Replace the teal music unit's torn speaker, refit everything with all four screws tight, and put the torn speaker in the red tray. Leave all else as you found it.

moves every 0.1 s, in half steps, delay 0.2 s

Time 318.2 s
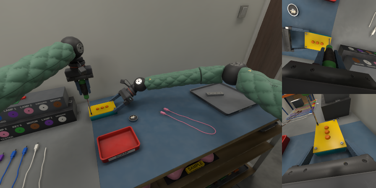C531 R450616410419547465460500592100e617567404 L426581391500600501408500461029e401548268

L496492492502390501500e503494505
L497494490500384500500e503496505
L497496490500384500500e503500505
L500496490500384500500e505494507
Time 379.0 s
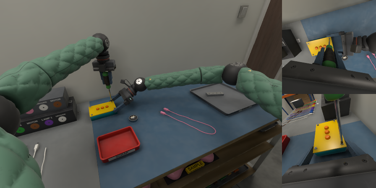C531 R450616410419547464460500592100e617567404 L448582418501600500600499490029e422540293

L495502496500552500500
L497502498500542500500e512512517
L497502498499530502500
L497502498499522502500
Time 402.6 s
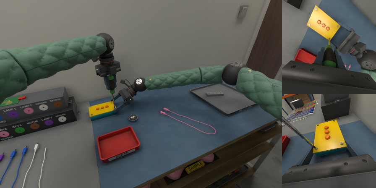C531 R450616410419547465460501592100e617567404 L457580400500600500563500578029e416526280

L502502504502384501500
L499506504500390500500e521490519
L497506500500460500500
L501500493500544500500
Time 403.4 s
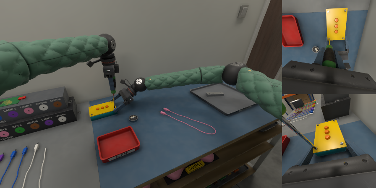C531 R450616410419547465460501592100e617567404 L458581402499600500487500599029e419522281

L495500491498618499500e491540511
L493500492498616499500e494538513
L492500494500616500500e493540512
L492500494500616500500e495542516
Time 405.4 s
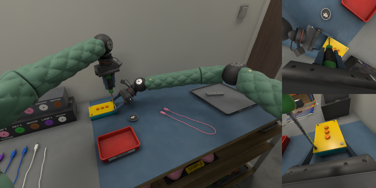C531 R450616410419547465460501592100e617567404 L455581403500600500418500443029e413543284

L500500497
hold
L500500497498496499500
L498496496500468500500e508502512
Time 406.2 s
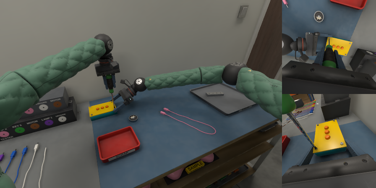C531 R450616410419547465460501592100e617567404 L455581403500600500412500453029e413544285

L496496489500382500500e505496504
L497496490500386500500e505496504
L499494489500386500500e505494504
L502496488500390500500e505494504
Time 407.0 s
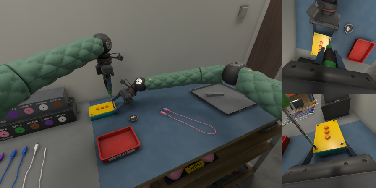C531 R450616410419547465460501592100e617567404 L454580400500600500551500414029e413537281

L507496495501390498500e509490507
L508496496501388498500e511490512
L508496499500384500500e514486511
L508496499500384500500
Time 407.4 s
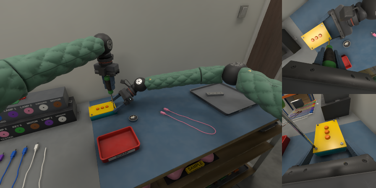C531 R450616410419547465460501592100e617567404 L455580399500600500597500476029e413533280

L507494501500386500500e516490515
L506496502500384500500
L505496504500384500500e519486515
L505496504500382500500
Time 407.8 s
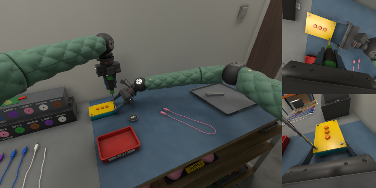C531 R450616410419547465460501592100e617567404 L457580400500600500583500555029e415528280

L503496505500382500500e520484516
L501500506502384501500
L499504504502382501500e520486516
L499508502500426500500
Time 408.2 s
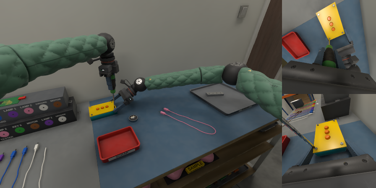C531 R450616410419547465460501592100e617567404 L458580401500600499515501599029e418523281

L501502496500512500500
L502500491500582500500e493534515
L499500489500610500500e488540511
L497500488498618499500e488542511
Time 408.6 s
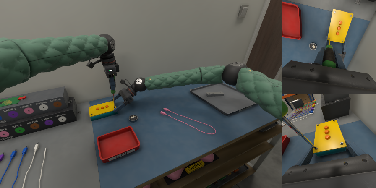C531 R450616410419547465460501592100e617567404 L458581402500600500471500596029e420520281

L496500489498616499500e490542510
L495500491498614499500e493538512
L495500491498616499500e493540515
L493500492500618500500e493542515
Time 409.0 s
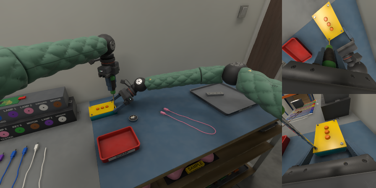C531 R450616410419547465460501592100e617567404 L458581401500600500549500587029e416525280

L492500494500616500500e495542516
L492500497500616500500e498538516
L492500497500614500500e499534517
L493500499500616500500e501534518
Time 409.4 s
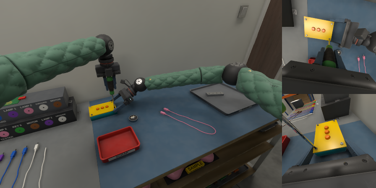C531 R450616410419547465460501592100e617567404 L456581400500600500597500523029e414531280

L493500499500616500500
L494500501500618500500e504532521
L496500502500616500500
L498500503499616502500e508530525
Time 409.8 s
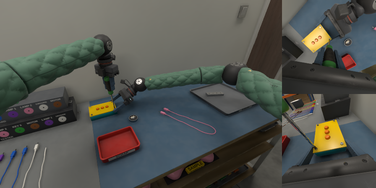C531 R450616410419547465460501592100e617567404 L455581400500600500583500445029e413535280

L499500504499614502500
L499500504500614500500e508526522
L500500503498616499500
L502500504498616499500e509524520
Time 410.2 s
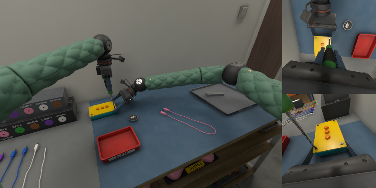C531 R450616410419547465460501592100e617567404 L454581401499600500516500401029e413539282

L505500504500616500500
L506500502500614500500
L506500499500614500500e508526519
L504500498498594499500
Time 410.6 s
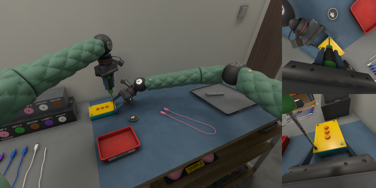C531 R450616410419547465460501592100e617567404 L455581403500600500438500422029e413542284

L502500497498552499500
hold
hold
hold
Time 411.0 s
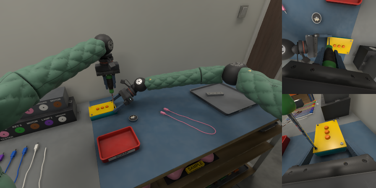C531 R450616410419547465460501592100e617567404 L455581403500600501404500473029e413545285

L497494498498460499500e510500513
L495488496498420499500
L495488493500398500500e506492505
L495492491499390502500e506492505
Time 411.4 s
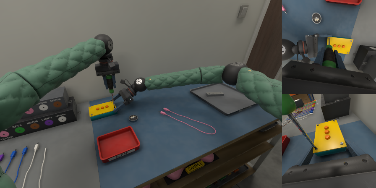C531 R450616410419547465460501592100e617567404 L455581403500600500406500465029e413544285

L495496491500386500500e505494504
L496496489500384500500e503496502
L499496489500384500500e503496502
L499494489500386500500e505494504
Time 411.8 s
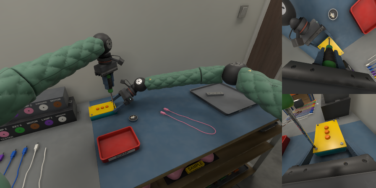C531 R450616410419547465460501592100e617567404 L454580402500600500457500410029e413541283

L500496490500388500500e505496504
L503496490500388500500e506494505
L506496492500390500500e508492506
L506496492500390500500e510492510
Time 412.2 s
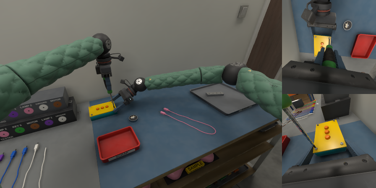C531 R450616410419547465460501592100e617567404 L454580401500600500537500407029e413538281

L508496493500390500500e510492510
L509496495500388500500e511492512
L508496496500388500500e513490513
L508496496500384500500e514490514
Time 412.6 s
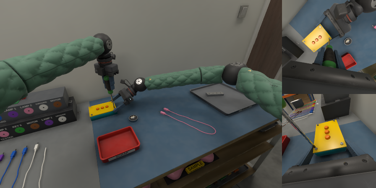C531 R450616410419547465460501592100e617566404 L455580400500600500592500461029e413534280

L508496499500384500500e516486512
L509496502501382498500
L506496502501384498500e516490515
L505496504500384500500
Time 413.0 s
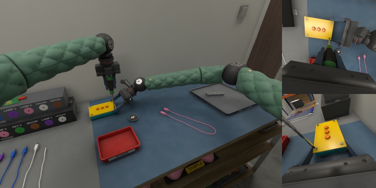C531 R450616410419547465460501592100e617567404 L457580400500600500591500541029e415529280

L503496505500382500500e520484516
L503498505500382500500
L501500506502382501500e520484516
L499506504500384500500
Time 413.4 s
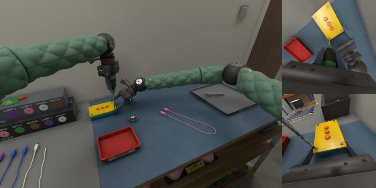C531 R450616410419547465460501592100e617567404 L458580401500600500541500591029e417524280

L497506500500440500500
L501502496500528500500e500522516
L500500490500592500500
L500500487500614500500e490540513
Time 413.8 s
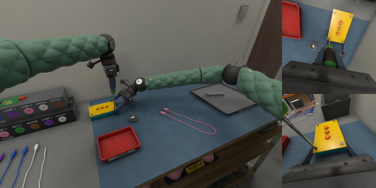C531 R450616410419547465460501592100e617567404 L458581402500600500462500593029e420520281

L497500488498616499500e491540511
L496500489498618499500e491540511
L495500491498616499500e492540514
L493500492500616500500e493540515
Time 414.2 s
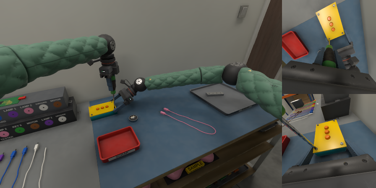C531 R450616410419547465460501592100e617567404 L458581401500600501533499594029e417524280

L493500492500616500500e495540516
L492500494500616500500e494540513
L492500497500616500500e498536516
L491500498500616500500e499536517
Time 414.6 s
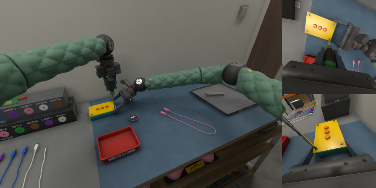C531 R450616410419547465460501592100e617567404 L457581400500600500592500539029e414530280

L493500499499616502500e502536520
L494500501500616500500
L494500501500616500500e504532521
L495500503500616500500
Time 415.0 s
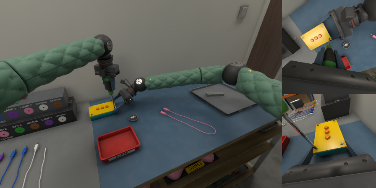C531 R450616410419547465460501592100e617567404 L455581400500600500591500459029e413534280

L498500503500614500500e507526521
L499500504500618500500
L500500503500616500500e508528525
L502500504500616500500
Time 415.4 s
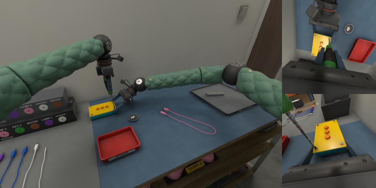C531 R450616410419547465460501592100e617567404 L454581401500600500532500405029e413538281

L502500504498616499500e510528523
L503500502498616499500
L504500501498614499500e509524520
L506500499500614500500
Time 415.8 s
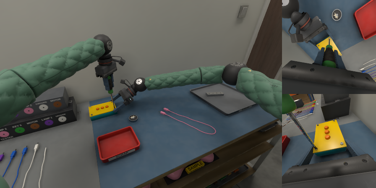C531 R450616410419547465460501592100e617567404 L454581403500600500451500413029e413542283

L506500499500586500500
L501500498498542499500e509514515
L500500497
hold
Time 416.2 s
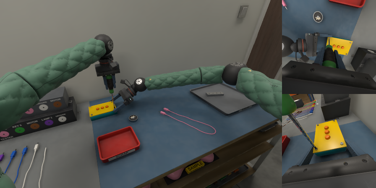C531 R450616410419547465460501592100e617567404 L455581403500600501405500469029e413545285

hold
L498496496499474502500
L495490496499438502500
L494488495500406500500e508494509
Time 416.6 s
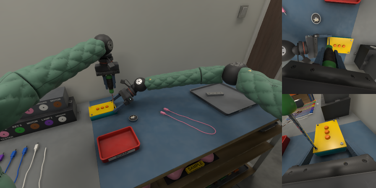C531 R450616410419547465460501592100e617567404 L455581404500600501403501475029e413545285

L493490492500392500500e506488505
L496494489500384500500e505492504
L496496489500382500500e503498502
L497496490500386500500e505496504
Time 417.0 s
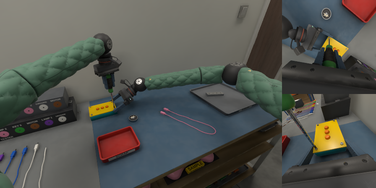C531 R450616410419547465460501592100e617566404 L454580403500600500433500426029e413542284

L499494489500388500500e505494504
L502496488500386500500e505494504
L503498490500390500500e506494505
L505496491500392500500e508492506
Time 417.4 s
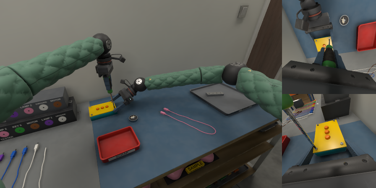C531 R450616410419547465460501592100e617567404 L454580401500600500510500400029e413539282

L506494492500390500500e509490507
L506496492500388500500e510492510
L508496493500390500500e510494510
L508496496500390500500e511492512
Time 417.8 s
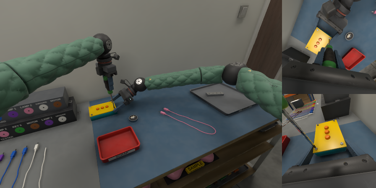C531 R450616410419547465460501592100e617567404 L455580400500600500578500438029e413535280

L510496497501386498500e513490513
L508496499501384498500e514486511
L507496501500384500500
L506496502500384500500
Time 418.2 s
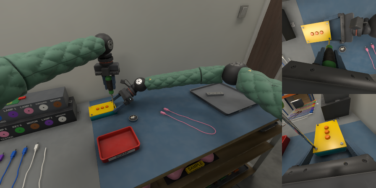C531 R450616410419547465460501592100e617566404 L456580399500600500599500513029e414531280

L506498502500384500500e518488517
L505496504500384500500
L505494507500382500500e522482517
L501498506502386501500e520486516
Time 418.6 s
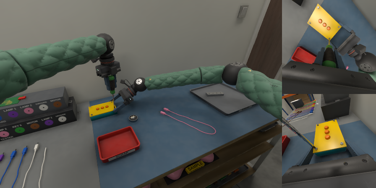C531 R450616410419547465460501592100e617567404 L458581400500600500557500582029e416526280

L499502507502384501500
L498508503500410500500e516498518
L500504497500488500500e508510516
L502500491500564500500
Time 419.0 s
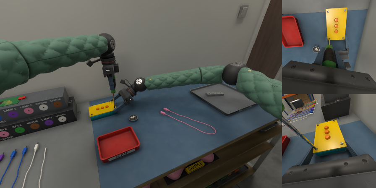C531 R450616410419547465460501592100e617567404 L458581402500600500478500598029e419521281

L502500488500602500500e490540513
L499500489498608499500e490540513
L496500489498610499500e490540513
L496500489498608499500e492540514
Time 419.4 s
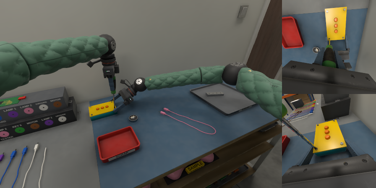C531 R450616410419547465460501592100e617567404 L458582402499600500500500600029e419522281

L495500491500608500500e491540511
L495500491500608500500e494538513
L492500494498610499500e494538513
L492500494498610499500e496536515
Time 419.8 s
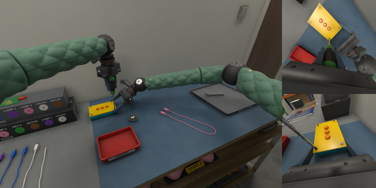C531 R450616410419547465460501592100e617567404 L458582400500600500562500579029e416527280

L492500497500610500500e498536516
L492500497500608500500e499536514
L493500499500608500500e501536518
L493500499500606500500
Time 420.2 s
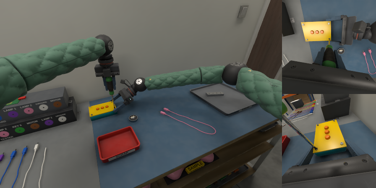C531 R450616410419547465460501592100e617567404 L456582400500600500600500504029e414532280

L494500501500608500500e502532520
L494500501500594500500
L497500500500560500500
L500500497
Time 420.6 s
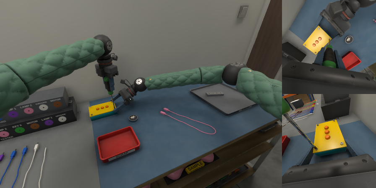C531 R450616410419547465460501592100e617567404 L455582400500600500576500435029e412536280

hold
hold
L498500499500524500500
L497500500500548500500e508516516
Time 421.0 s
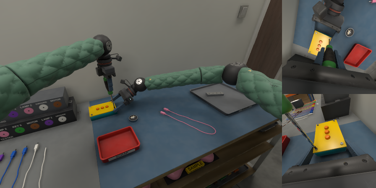C531 R450616410419547465460501592100e617567404 L454582400500600501556501417029e412538281

L497500500500560500500
L500500500499560502500
L500500500499560502500
L499500502500560500500e508518519
